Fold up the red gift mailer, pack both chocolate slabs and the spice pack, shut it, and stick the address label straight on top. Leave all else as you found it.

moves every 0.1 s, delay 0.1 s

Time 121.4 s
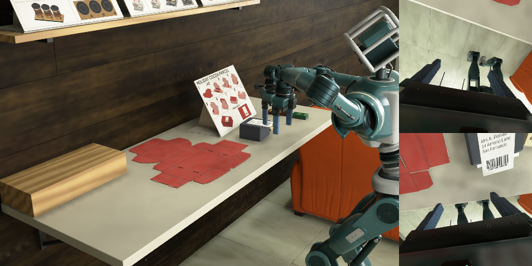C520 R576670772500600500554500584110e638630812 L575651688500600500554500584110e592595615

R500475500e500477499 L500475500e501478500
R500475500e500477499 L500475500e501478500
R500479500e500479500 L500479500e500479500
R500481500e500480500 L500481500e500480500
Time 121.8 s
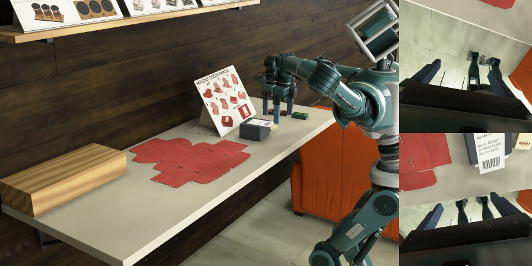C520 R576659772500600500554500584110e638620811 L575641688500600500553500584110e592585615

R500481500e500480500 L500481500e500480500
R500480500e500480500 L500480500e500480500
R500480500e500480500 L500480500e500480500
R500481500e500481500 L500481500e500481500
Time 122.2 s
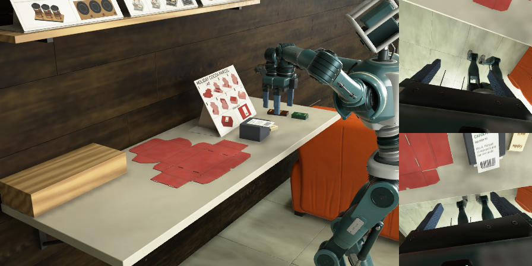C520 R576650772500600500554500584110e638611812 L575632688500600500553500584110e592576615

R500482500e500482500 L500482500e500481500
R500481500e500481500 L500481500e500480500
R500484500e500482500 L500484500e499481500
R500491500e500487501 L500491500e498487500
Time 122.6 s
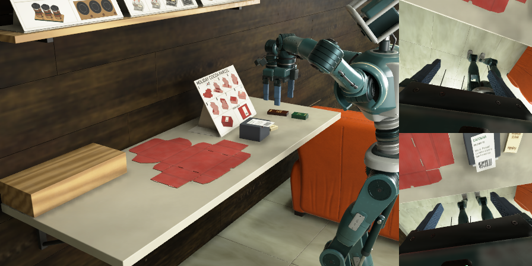C520 R576642772500600500554500584110e638603812 L575623688500600500554500584110e592568615

hold
hold
hold
hold
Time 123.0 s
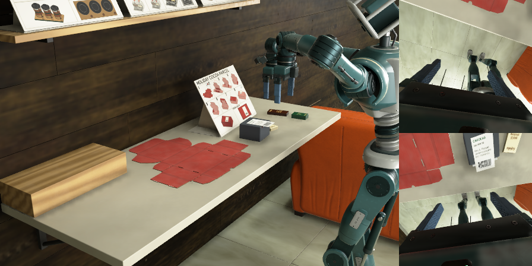C520 R576641772500600500554500584110e638599812 L575623688501600500554500584110e592565615

hold
hold
B501502500
B502505499
B503509498
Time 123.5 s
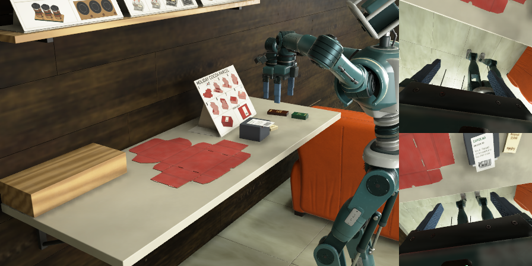C520 R575641772500600500554500584110e638599812 L575622688500600500554500584110e592565615

B504511498
B505514498
B507516497
B508519497
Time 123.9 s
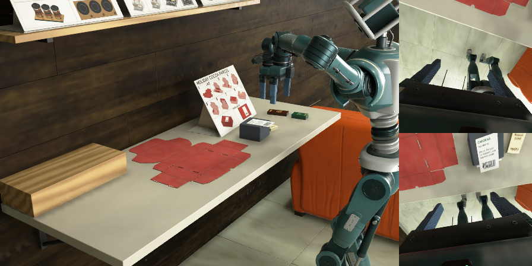C520 R571641769500600500555500584110e634599809 L570622685500600500554500584110e587565612

B508522496
B509524496
B510526495
B511528495
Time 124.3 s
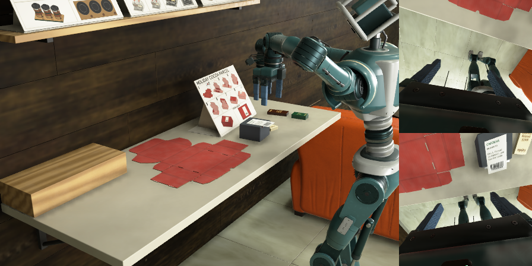C520 R564641764500600500556500583110e627599803 L562622680500600500555500583110e578565607

B512530495
B513532495
B513534494
B513535494
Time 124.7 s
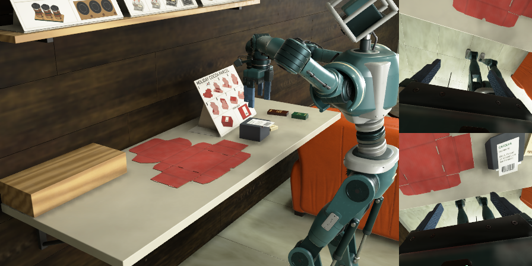C520 R552641757500600500557500582110e617599796 L549622673500600500556500583110e565564601

B514536493
B514536493
B515538493
B515539494
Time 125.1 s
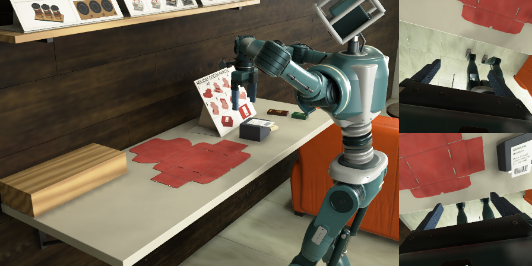C520 R540641750500600500559500581110e606599787 L535622666500600500558500581110e549565593

B515539494
B515539493
B516538493
B516538493
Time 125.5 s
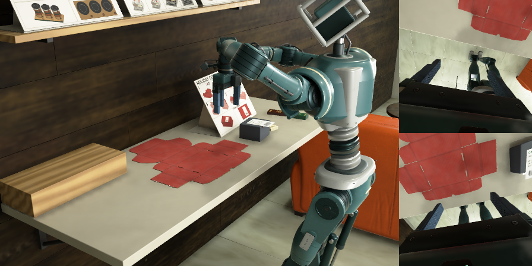C520 R526641742500600500560500580110e592599777 L519622658500600500560500580110e532565585

B515538493
B514538494
B514537494
B514536494
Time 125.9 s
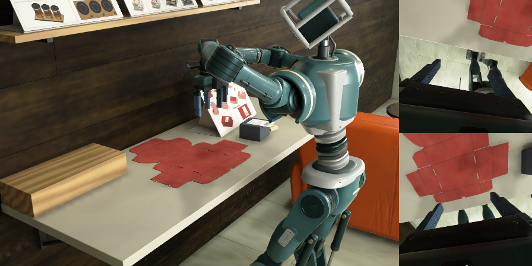C520 R512641734500600500562500579110e579599768 L503622650500600500561500579110e515565577

B513534494
B513533494
B512531494
B511529495
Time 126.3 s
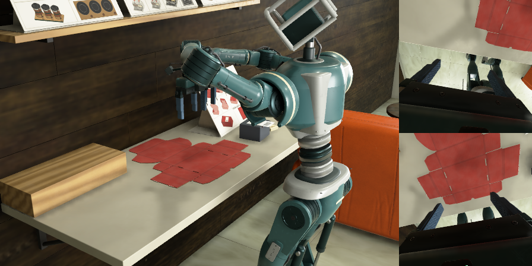C520 R499641728500600500563500577110e567599761 L489622644500600500563500578110e499565570

B511527495
B510525496
B509523496
B508521496
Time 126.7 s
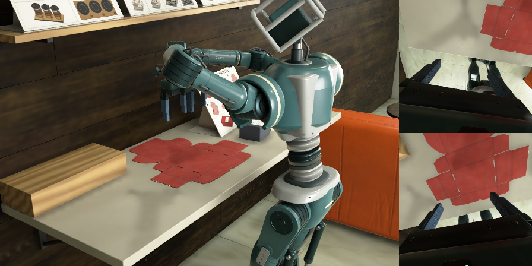C520 R489641723500600500564500577110e557599755 L478622639500600500564500577110e486565565

B507518497
B506515498
B505513498
B504510498
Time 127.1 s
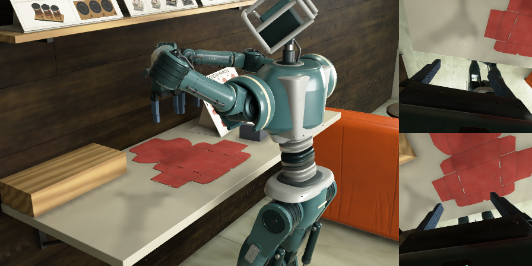C520 R483641720500600500565500576110e551599751 L471622636500600500565500576110e478565562

B502507499
B501504499
hold
hold
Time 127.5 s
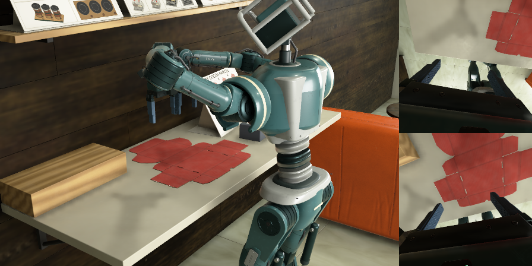C520 R481641718500600500565500576110e548599749 L469622635500600500565500576110e475565561

hold
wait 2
R500500499
R500501497498501500500
R499502493495502501500
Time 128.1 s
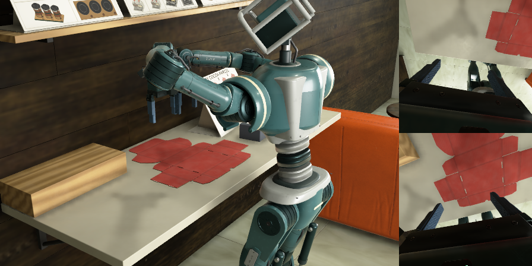C520 R481641718500600500565500576110e548599749 L469622635500600500565500576110e475565561

R499502489492504501500e502501502
R499502485489505501500e505500504
R499501481487507501500e505502504
R498501476484509501500e506506505
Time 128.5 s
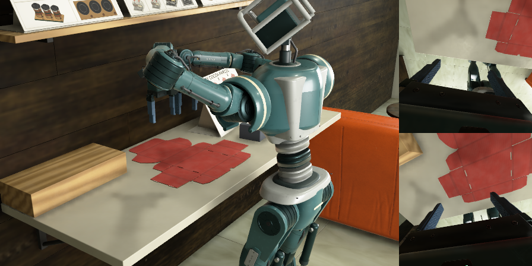C520 R481641714499599489569509572110e549600750 L469622635500600500565500576110e475564561

R498498473480512501500e506506506 Le500497500
R497494470477514500500e507505507
R497491469474516498500e508507507
R495484468472518496500e509506507
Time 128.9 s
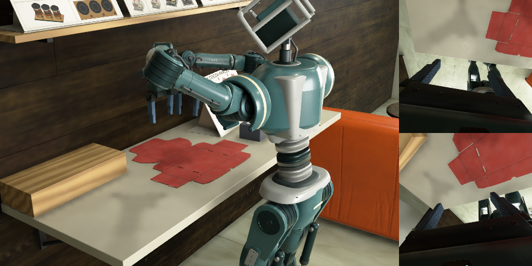C520 R479641702493592461580528553110e552602752 L469622635500600500565500576110e475564561

R494479469469520494500e509507507
R492473472467522492500e512510508
R489468478464524489500e512511508
R486463485462525486500e513510508
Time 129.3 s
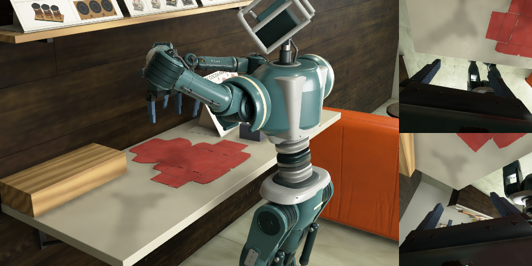C520 R476632689482567428593536510110e556605755 L469622635500600500565500576110e475564561

R482460495460527482500e513509508
R478459505458528478500e514508508
R476463517457527476500e514512507
R473468530455528474500e515512507
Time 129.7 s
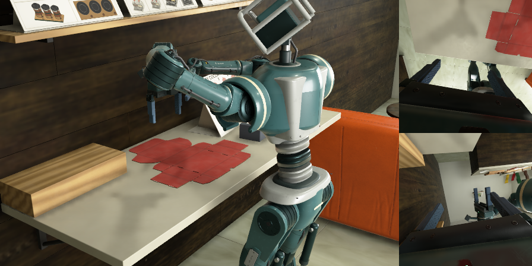C520 R469614686460524412591500458110e561609758 L469622635500600500565500576110e475564561

R472477541454527471500e516510507
R473488550452527469500e517510507
R475500557451527467500
R480515561452526466500
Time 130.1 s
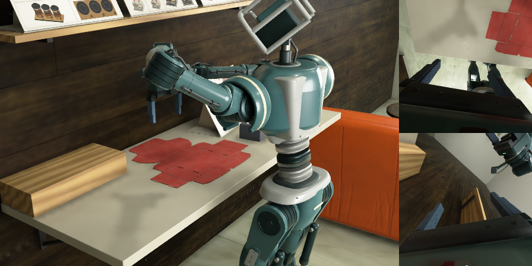C520 R457604703427491432554431451110e568613762 L469622635500600500565500576110e475564561

R486529563452526466500
R494543561451526465500
R503553554453525466500e518508504
R513560546454525466500e517510503
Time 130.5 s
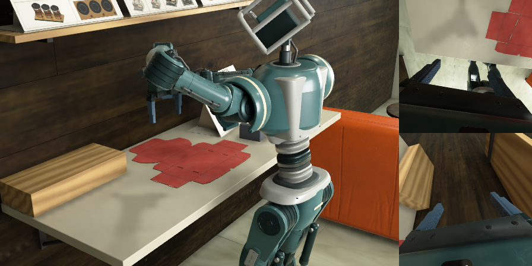C520 R451616730404500472497400510110e576617764 L469622635500600500565500576110e475564561

R524563540455525465500
R533554537460525468500
R540544538465527470500
R545539536470528471500
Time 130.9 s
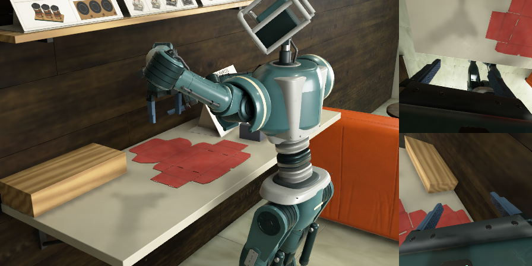C520 R461642749408538497472439575110e585619766 L469622635500600500565500576110e475564561

R549534531475527472500e519487505
R551528525478525474500
R552524519480524476500
R552524514482523477500
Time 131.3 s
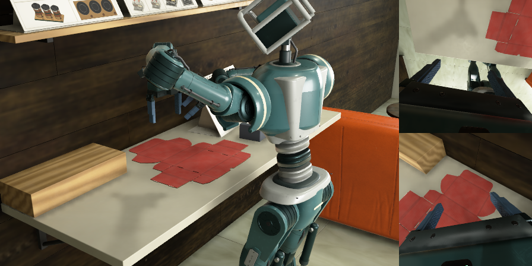C520 R482657762432573507494485599110e594615768 L469622635500600500565500576110e475564561

R551525511485522478500
R550527510487521478500e511495501
R550529510489520478500
R546528509492518479500
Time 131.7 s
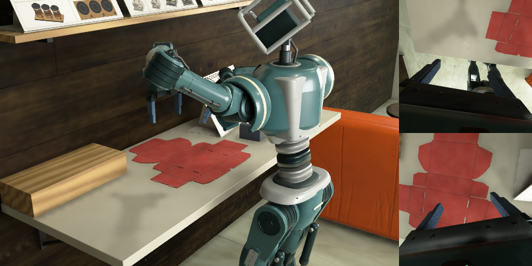C520 R505668767462593503527507596110e601613768 L469622635500600500565500576110e475564561

R541524507494515481500
R535518505496513484500
R528513503497510488500
R519509502498507492500
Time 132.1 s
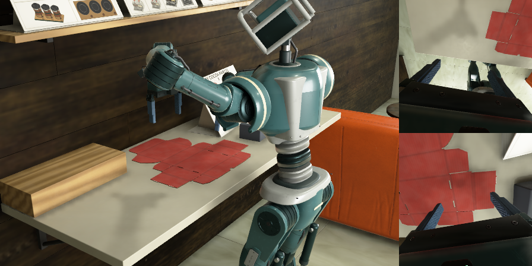C520 R524678770490599499552506585110e603614768 L469622635500600500565500576110e475564561

R511505501499504495500
R504502500
R501500500
R500500500500500500500
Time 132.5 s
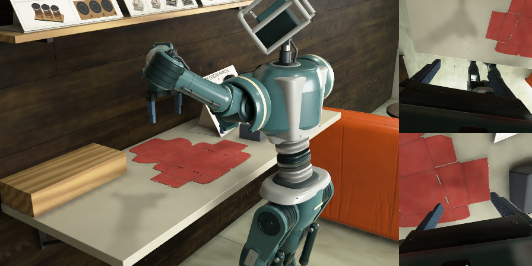C520 R529681771498600497558503581110e604614768 L469622635500600500565500576110e475564561

hold
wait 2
L501501501502498498500
L503502503504495495500
L505503505506492493500e500506495
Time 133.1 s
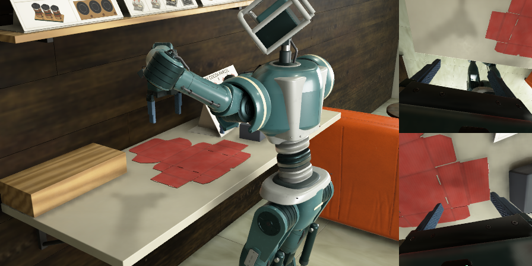C520 R529681771498600497558504581110e604614768 L469622636502600501564498577110e475565560

L506503508507489491500e501505494
L508502510509487487500e500511492
L508502513511484484500e499516489
L508500516513481481500e499519488
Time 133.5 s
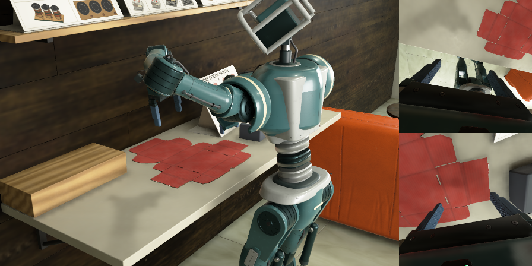C520 R529681771498600497558504581110e604614768 L472624639515598513549481585110e475569557

L508497519514478478500e499522488
L506494522514476475500e499524488
L502491524514474471500e499526489
L498487526514472467500e499530488
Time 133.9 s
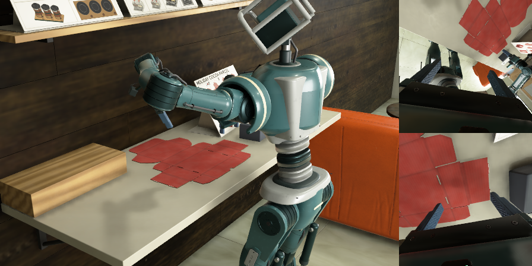C520 R529681771498600497558504581110e604614768 L475622647537584541509453588110e474578552

L493484527514471463500e498533491
L486482528514470459500e497537494
L478483528512471455500
L471486527510472451500
